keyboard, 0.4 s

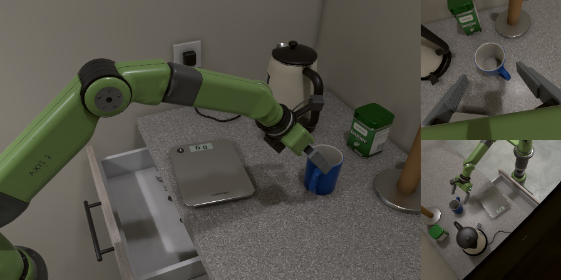R 216 579 693, 57 77 29, 48 -2 -88, 104. Camera 852, 0 62 79, 100 0 0

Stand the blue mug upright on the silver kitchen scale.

> d3
